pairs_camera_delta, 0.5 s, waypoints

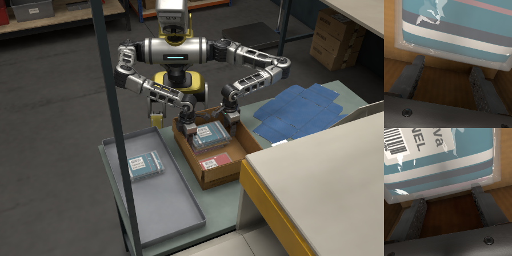R -25 58 1677, -4 76 65, 37 61 -70, 60. L 171 5 1737, 5 74 67, -38 -61 70, 60. Base. Camera 1200, 0 -75 -66

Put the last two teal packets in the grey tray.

R: position x=+16 y=-5 z=+5 rotation rx=+2.8 ry=+4.9 rz=-5.4 | L: position x=-18 y=+4 z=-7 rotation rx=-3.1 ry=-4.8 rz=+5.8 | base forward=+0 left=+0 turn_left=+0.0
